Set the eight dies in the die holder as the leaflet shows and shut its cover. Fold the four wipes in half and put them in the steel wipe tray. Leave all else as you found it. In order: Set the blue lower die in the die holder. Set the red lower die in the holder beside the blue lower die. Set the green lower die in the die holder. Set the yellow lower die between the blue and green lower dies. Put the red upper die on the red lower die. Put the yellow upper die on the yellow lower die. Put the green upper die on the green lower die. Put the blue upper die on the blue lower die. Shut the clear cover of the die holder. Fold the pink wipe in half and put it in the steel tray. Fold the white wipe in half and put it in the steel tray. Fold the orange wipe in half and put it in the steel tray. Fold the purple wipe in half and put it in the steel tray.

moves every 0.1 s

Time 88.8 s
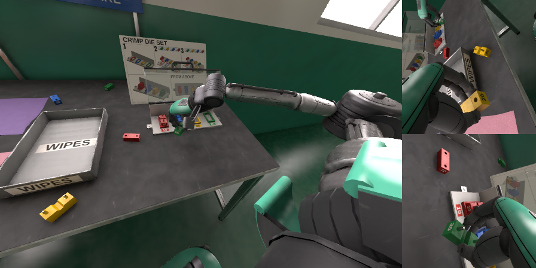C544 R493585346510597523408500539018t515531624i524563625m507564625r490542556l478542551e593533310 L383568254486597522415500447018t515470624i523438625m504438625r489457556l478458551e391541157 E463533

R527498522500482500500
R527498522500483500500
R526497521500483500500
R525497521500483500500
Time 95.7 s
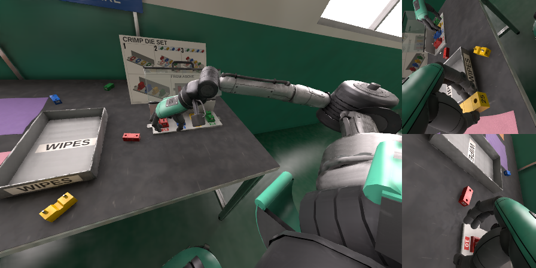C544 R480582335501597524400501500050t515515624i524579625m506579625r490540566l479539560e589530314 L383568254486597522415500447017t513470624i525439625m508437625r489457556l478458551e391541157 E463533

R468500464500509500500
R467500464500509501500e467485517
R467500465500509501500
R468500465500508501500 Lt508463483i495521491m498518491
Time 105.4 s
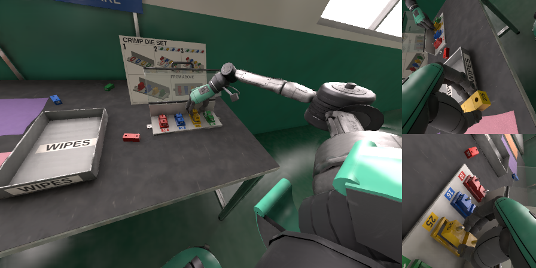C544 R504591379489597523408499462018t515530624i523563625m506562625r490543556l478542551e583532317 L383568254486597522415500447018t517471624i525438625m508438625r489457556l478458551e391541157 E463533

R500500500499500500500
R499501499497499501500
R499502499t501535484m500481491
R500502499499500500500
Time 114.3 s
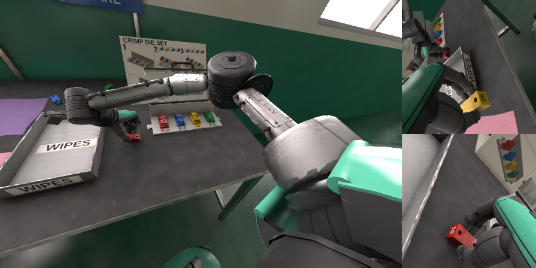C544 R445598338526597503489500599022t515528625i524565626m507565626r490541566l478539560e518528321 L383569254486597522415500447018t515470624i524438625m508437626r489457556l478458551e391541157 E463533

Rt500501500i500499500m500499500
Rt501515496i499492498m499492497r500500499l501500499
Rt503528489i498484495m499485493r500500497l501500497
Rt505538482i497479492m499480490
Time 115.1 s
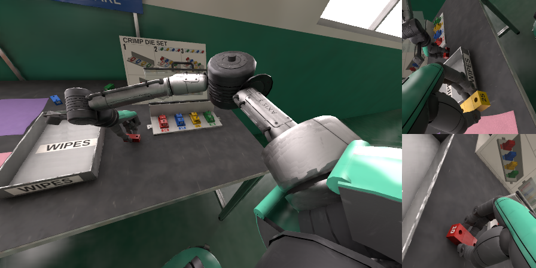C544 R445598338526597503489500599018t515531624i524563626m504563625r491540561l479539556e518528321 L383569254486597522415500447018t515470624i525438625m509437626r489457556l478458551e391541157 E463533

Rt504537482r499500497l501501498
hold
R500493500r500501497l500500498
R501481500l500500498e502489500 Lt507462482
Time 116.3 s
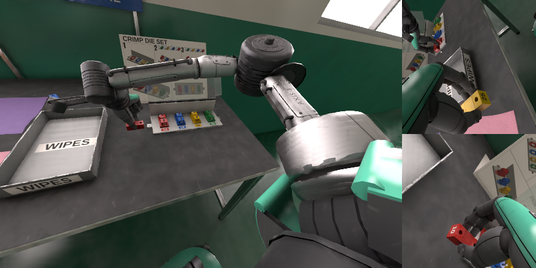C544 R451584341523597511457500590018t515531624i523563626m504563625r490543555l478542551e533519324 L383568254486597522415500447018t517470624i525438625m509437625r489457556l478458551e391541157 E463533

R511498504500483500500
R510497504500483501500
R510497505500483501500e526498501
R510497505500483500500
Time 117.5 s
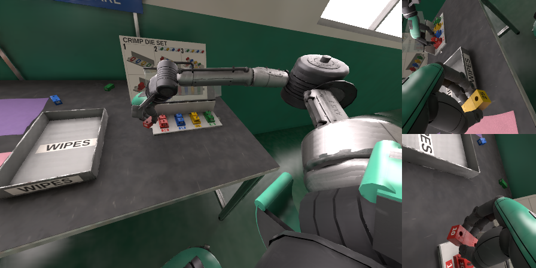C544 R462583347509597524407500536018t512530624i523562625m504563626r489543555l478542551e564523324 L383569254486597522415500447017t519471624i524437625m504439625r489457556l478458551e391542157 E463533

R511498504500483500500
R511499504500484500500
R510497505500483500500 Lt501462482
R510497505500483500500
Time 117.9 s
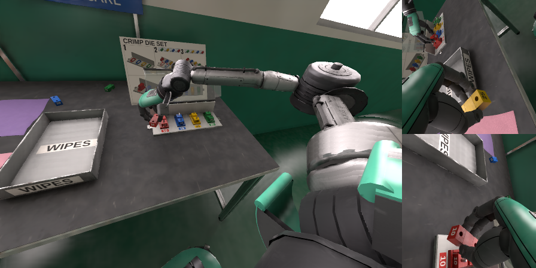C544 R466583349503597525401500511018t512530624i523562625m504563626r489543555l478542551e571525322 L383569254486597522415500447017t518471624i524438625m505439625r489457556l478458551e391542157 E463533

R511498504500483500500
R511498505500483500500
R510497505500483500500t506537483m502480490
R510498505500483500500
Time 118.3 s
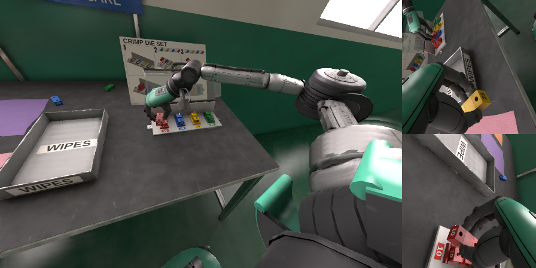C544 R470583351496597525401500487017t512530624i524562625m507563626r489543555l478542551e575527321 L383569254486597522415500447018t518471624i524438625m505439625r489457556l478458551e391542157 E463533

R511498504500482500500
R511498505500482500500m497482491 Lt501462482
R506498511500485500500t508537482
R498500522500490500500
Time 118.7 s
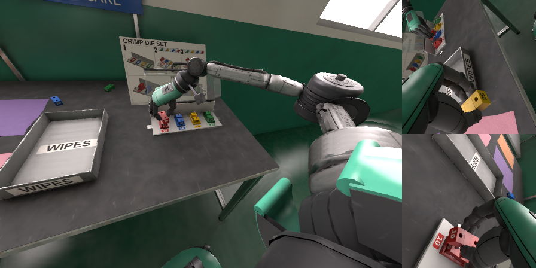C544 R473582355490597523406499465017t510531624i524561625m509564626r489543555l478542551e576530321 L383569254486597522415500447018t517470624i524438625m505438625r489457556l478458551e391542157 E463533

R493504527500495500500e481500508
R492509524t510537483m496480491e482500507
R495508515
R498503506t511537482m496480490
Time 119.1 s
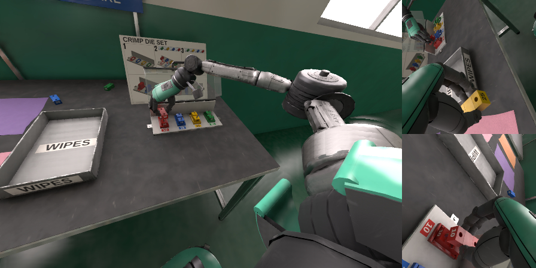C544 R471585363490597523407499462018t512530624i524561625m507563626r489543555l478542551e569530323 L383568254486597522415500447018t516470624i524438625m505438625r489457556l478458551e391541157 E463533

Lt501462482
hold
hold
R501499499500503501500
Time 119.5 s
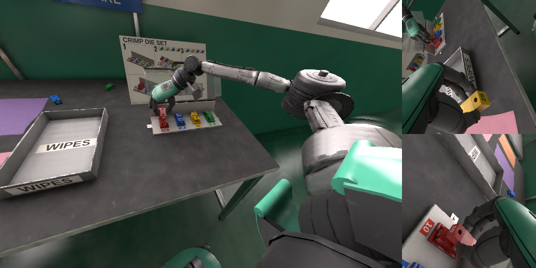C544 R471585364490597523407499463017t517530624i523563626m504561625r489543555l478542551e569530323 L383569254486597522415500447018t514470624i524438625m505437625r489457556l478458551e391541157 E463533

R501499499500505503500t503538482i497478491m502483492
R501499499501507503500
R501500498501507503500 Lt504463483m500519491
Rt502538482m498484492
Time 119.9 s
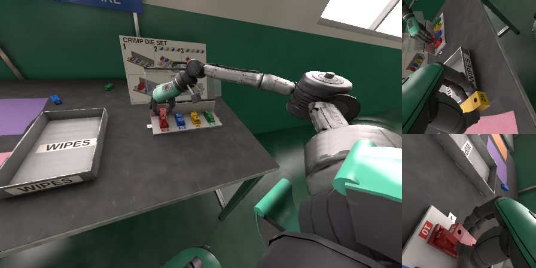C544 R471585363488596525404496471018t518530624i523563626m508562625r489543555l478542551e572530322 L383568254486597522415500447018t514470624i524438625m505437625r489457556l478458551e391541157 E463533

hold
hold
R499499500500496497500t501520493i499489496m500491496
R499498501500492495500t501500500i501500500m502500500
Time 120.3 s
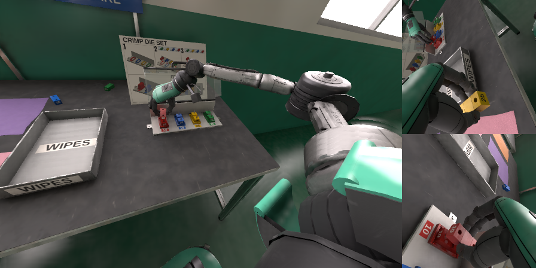C544 R471585363490596524405498468018t517529624i523563626m507562625r489543555l478542551e571530322 L383568254486597522415500447018t514470624i524438625m504437625r489457556l478458551e391541157 E463533

Rt501499500i500501500m501501500
R500498500500498499500t500499500i499501500m501501500
Ri499501500
Ri500500499r500499501l500499501
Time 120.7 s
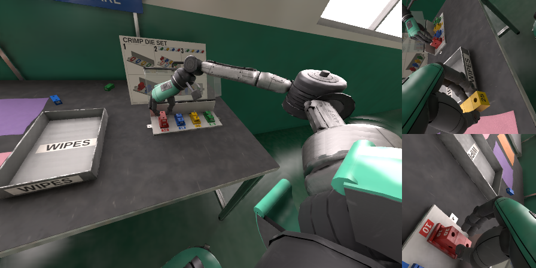C544 R471585363490597524407500464021t517528624i523565626m508563625r489543555l478542551e569530323 L383568254486597522415500447018t514470624i524438625m504437625r489457556l478458551e391541157 E463533

Rt499501500i501499500m499500500r501497503
Rt498502500r500499504l501498505 Li496521491m501520490
Rr500498507l501499504
Rm499500500r500499506l501499506
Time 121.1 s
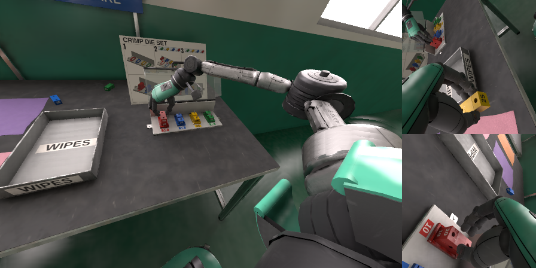C544 R471585363490597524406500465019t516530624i524564626m507563625r490541561l478540555e569530323 L383569254486597522415500447018t513470624i524439625m508437625r489457556l478458551e391541157 E463533

R501498498t499498500i500503500m499503500r500500504 Lt505463482m498518491
R504493491t500492500i500508500m500509500r500500502l501499504
R509487484t500486500i500514500m500514500r500500502l500500502
R519483480500502498500l500500501
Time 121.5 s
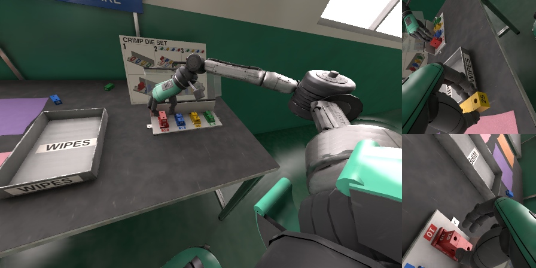C544 R473581359491597524406500465039t515520625i524574626m506574625r490540565l479539559e573529322 L383569254486597522415500447018t513470624i524439625m507437625r489457556l478458551e391541157 E463533

R529481480499504496500r500500502 Lt507462482
R536483484498505494500r500500501
R540486488497505494500
R543487489497506493500
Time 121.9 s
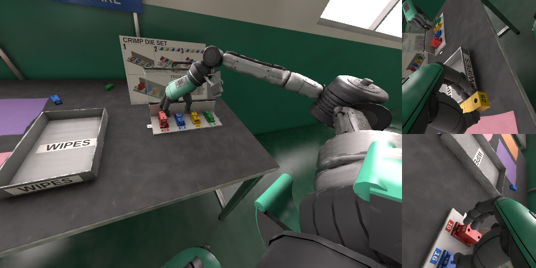C544 R489575353500598522404506472047t515516624i524578626m506578625r490540566l478539559e585529316 L383569254486597522415500447018t514470624i524439625m507437625r489457556l478458551e391541157 E463533

R544486489497506493500
R544486489497507493500
R543487489497507493500
R543487490497506493500
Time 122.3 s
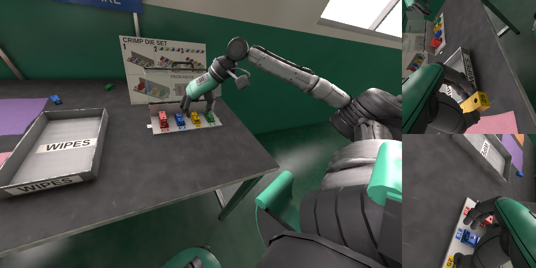C544 R507569348511598519403514481047t515516624i524578626m506578625r490540566l478539559e596531308 L383569254486597522415500447018t514470624i524439625m507437625r489457556l478458551e391541157 E463533

R543487490497506492500 Lt508462482
R543486490497506493500
R542487490497506493500
R535489492497505494500e511509486
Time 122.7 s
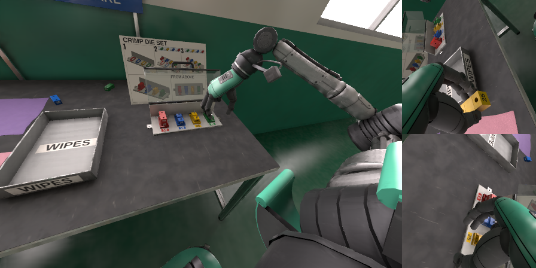C544 R525564344521597514403523489047t515516624i524578626m506578625r490540566l478539559e604535300 L383568254486597522415500447018t516471624i524439625m507437625r489457556l478458551e391541157 E463533

R526492494498504495500e506507491
R514496497e502504496
Re500500499
hold
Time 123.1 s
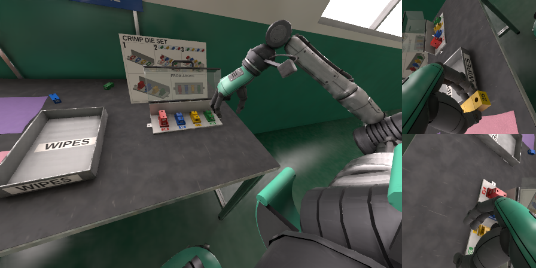C544 R530561342524596512404525491047t515516624i524578626m506578625r490540566l478539559e606536297 L383568254486597522415500447018t516471624i524439625m507438625r489457556l478458551e391541157 E463533

hold
R500503500 L500503500
R500511501499500499500e500504500 L500511501e499515503
R499520501e500508499 L500520501499500499500e498527504
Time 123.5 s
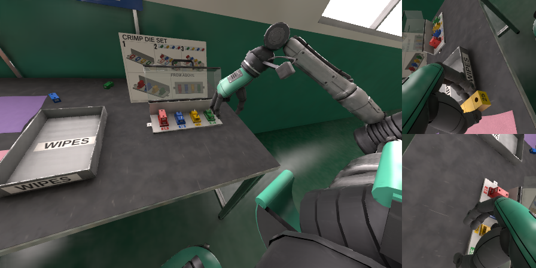C544 R531563342525596511404526491047t515516624i524578626m506578625r490540566l478539559e606534296 L384569254486597522415500447018t516471624i524439625m507438625r489457556l478458551e391541157 E463533

R499526501e501510497 L499526500e498531503
R499522501e502509496 L499521500e498527501
R501517499e501508495 L500517499e498527501
R501510498e500508495 L501509499501500501500e497531504
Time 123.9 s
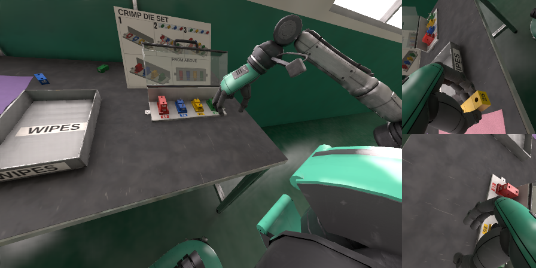C546 R535561337526596511404527491047t515516624i524578626m506578625r490540566l478539559e610527289 L387567250487597521415500448018t516471624i524439625m507438625r489457556l478458551e394542154 E463533

R501502498501500501500e501501494 L502501499e498529506
Re501497496 L501497499e499516504
Le501503500
hold
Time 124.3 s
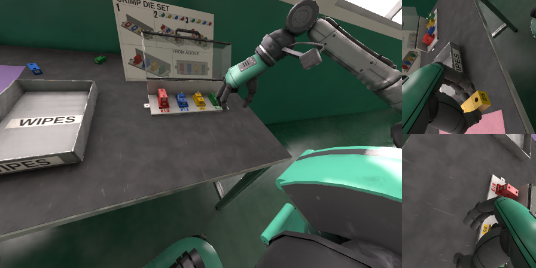C547 R536557335525596512404526492047t515516624i524578626m506578625r490540566l478539559e612523286 L388563248486597522414500448018t516471624i524439625m507438625r489457556l478458551e394546155 E463533

hold
B500500499
B502503494
B505507485
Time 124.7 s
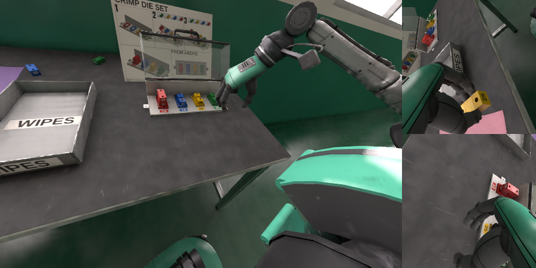C547 R536557335525596512404526492047t515516624i524578626m506578625r490540566l478539559e611523286 L388564248486597522414500448018t516471624i524439625m507438625r489457556l478458551e394546154 E463533

B509511475
B512516465
B516520456
B519524447
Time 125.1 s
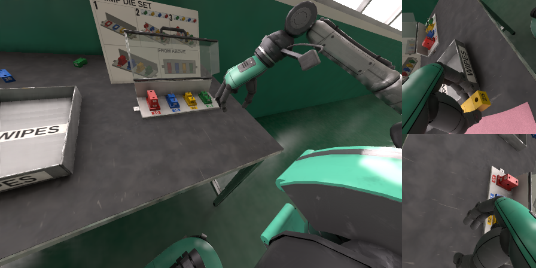C547 R536557335525596512404526492047t515516624i524578626m506578625r490540566l478539559e611523288 L388564249486597522414500448018t516471624i524439625m507438625r489457556l478458551e396546152 E463533

B522527439
B524530432
B526532427
B528534422
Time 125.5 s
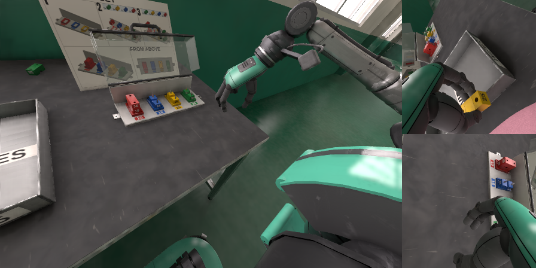C547 R536557335525596512404526492047t515516624i524578626m506578625r490540566l478539559e611523289 L388564248486597522414500448018t517471624i524439625m507438625r489457556l478458551e397546151 E463533

B529535419
B530536417
B530536417
B530536418
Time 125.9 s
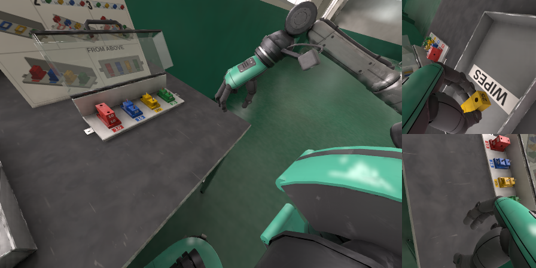C547 R536557335525596512404526492047t515516624i524578626m506578625r490540566l478539559e612523289 L388564248487597522414500448018t517471624i524439625m507438625r489457556l478458551e398546151 E463533

B529535421
B527533424
B525531429
B523528435
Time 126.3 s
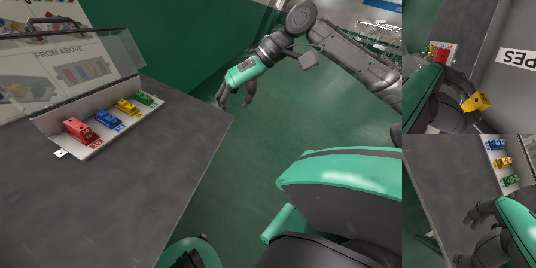C547 R536557335525596512404526492047t515516624i524578626m506578625r490540566l478539559e612523288 L388564248487597522414500448018t517471624i524439625m507438625r489457556l478458551e397546152 E463533

B521525442
B518522450
B514519460
B510514470
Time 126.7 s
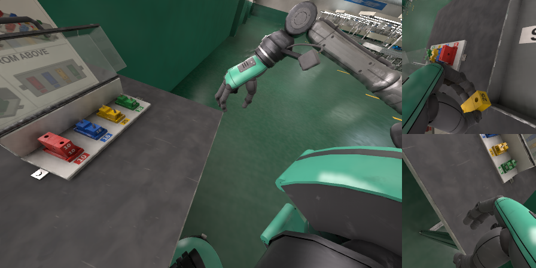C547 R536557335525596511404526492047t515516624i524578626m506578625r490540566l478539559e612523287 L388564248487597522414500448018t517471624i524439625m507438625r489457556l478458551e396546153 E463533

R502499499 Lt504461482 B507509479
B503505489
hold
hold
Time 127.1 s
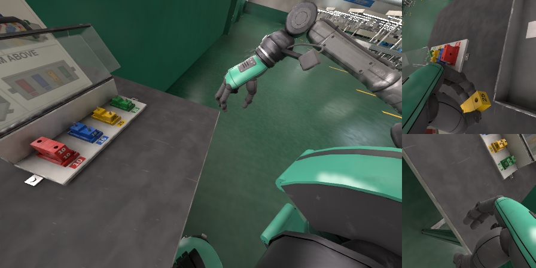C547 R536557335525596511404526492047t515516624i524578626m506578625r490540566l478539559e612523286 L388564248487597522414500448018t516471624i524439625m507438625r489457556l478458551e394546154 E463533

hold
hold
hold
E511499
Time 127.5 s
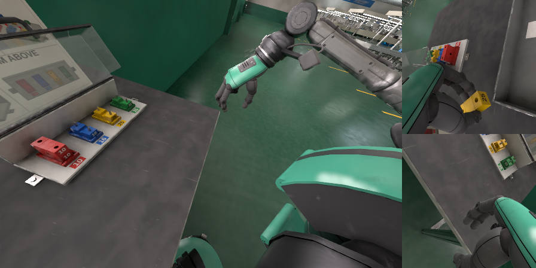C547 R536557335525596511404526492047t515516624i524578626m506578625r490540566l478539559e612523286 L388564249487597522414500448018t516471624i524439625m507438625r489457556l478458551e394546155 E463533

E537496
E572493
E605490
E626488
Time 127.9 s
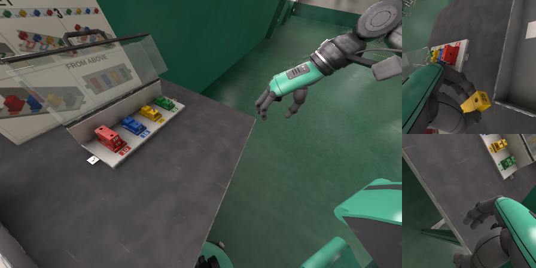C549 R567557319527596504405526520047t515516624i524578626m506578625r490540566l478539559e625523250 L400563279494597525403500475018t516471624i524439625m507438625r489457556l478458551e378546188 E480531

E632488
E622489
E596491
E560494
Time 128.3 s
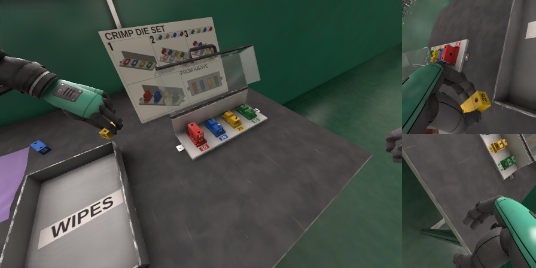C547 R602557278526596491425526561047t515516624i524578626m506578625r490540566l478539559e622523190 L435563318506597525402500522018t516471624i524439625m507438625r489457556l478458551e374546246 E508528

hold
hold
hold
hold
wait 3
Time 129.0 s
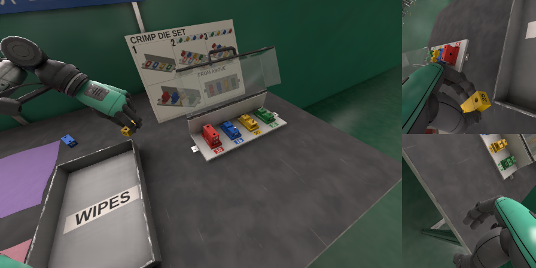C546 R605557271525596490429526565047t515516624i524578626m506578625r490540566l478539559e620523182 L441564321507597525404500528018t516471624i524439625m507438625r489457556l478458551e376546254 E512528

Le496486496
Le494474494
Le494472493
Le497480496
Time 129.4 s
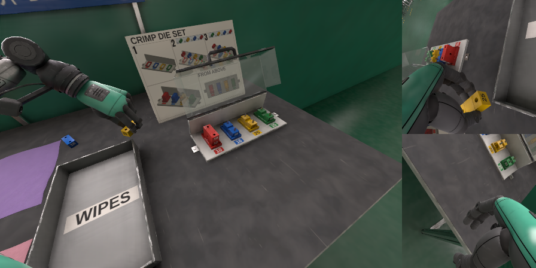C546 R605557271525596490429526565047t515516624i524578626m506578625r490540566l478539559e620523182 L441564321507597525404500528018t516471624i524439625m507438625r489457556l478458551e374539252 E512528

L500499500e498487497
Le499491499
hold
Le499495500
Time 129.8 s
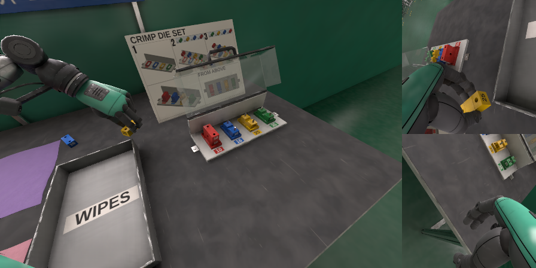C546 R605557271525596490429526565047t515516624i524578626m506578625r490540566l478539559e620523182 L441563321507597525404500528018t516471624i524439625m507438625r489457556l478458551e373534251 E512528

hold
hold
Le499498500
hold
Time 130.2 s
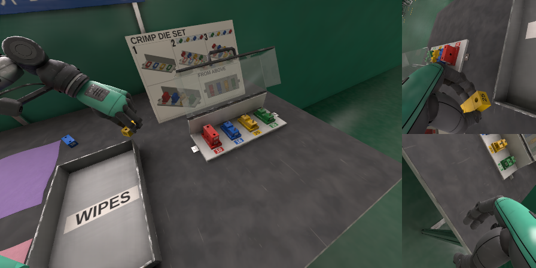C546 R605557271525596490429526565047t515516624i524578626m506578625r490540566l478539559e620523182 L441564321507597525404500528018t516471624i524439625m507438625r489457556l478458551e373534251 E512528

Le499498500
Le499498501
Le499498501
Le499498501
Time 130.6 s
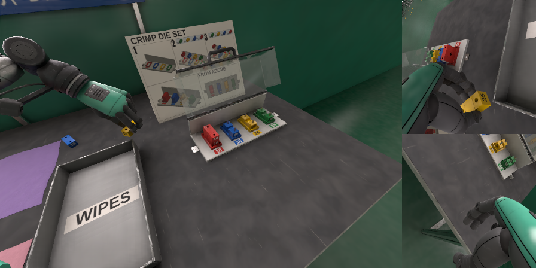C546 R605558271525596490429526565047t515516624i524578626m506578625r490540566l478539559e620523182 L441564321507597525404500528018t516471624i524439625m507438625r489457556l478458551e373533251 E512528

Le500497501
hold
hold
Le500500501
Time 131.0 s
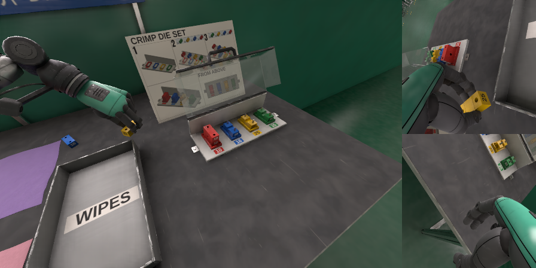C546 R605558271525596490429526565047t515516624i524578626m506578625r490540566l478539559e620523182 L441564321507597525404500528018t516471624i524439625m507438625r489457556l478458551e373532250 E512528

Le501498501
Le501498501
Le501498501
Le501498501
Le501498501
Le501498501
Le501498501
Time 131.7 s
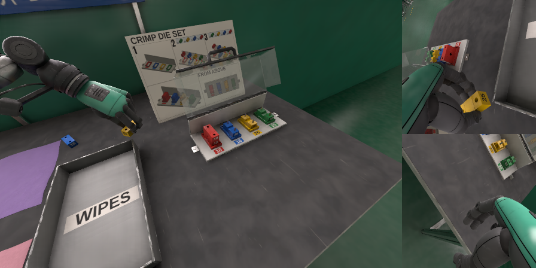C546 R605557271525596490429526565047t515516624i524578626m506578625r490540566l478539559e620523182 L441564321507597525404500528018t516471624i524439625m507438625r489457556l478458551e373532250 E512528

Lt506461481i496520492m498517492e501498501
Le501498501
Le501498501
hold
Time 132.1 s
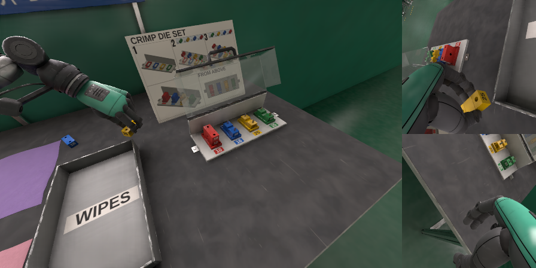C546 R605557271525596490429526565047t515516624i524578626m506578625r490540566l478539559e620523182 L441564321507597525404500528018t517470624i524438625m506438625r489457556l478458551e373532250 E512528

hold
L509498495
L519498490
L529498485t504462482
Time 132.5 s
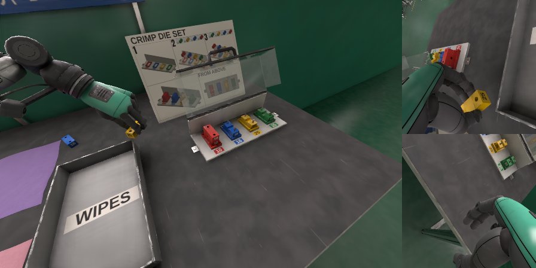C546 R605557271525596490429526565047t515516624i524578626m506578625r490540566l478539559e620523182 L446564319507597525404500528018t517470624i524438626m506438625r489457556l478458551e373532251 E512528

L535498482
L538498481
L538498481
L538498484500499500500
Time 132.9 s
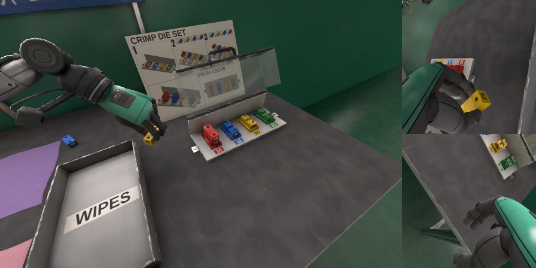C546 R605557271525596490429526565047t515516624i524578626m506578625r490540566l478539559e620523182 L462563311507597525404500528018t517470624i524438626m506438625r489457556l478458551e375533255 E512528

L539498487
L540499490500498500500t503462482
L541500492500498499500e517505528
L542501494501498499500e520504530
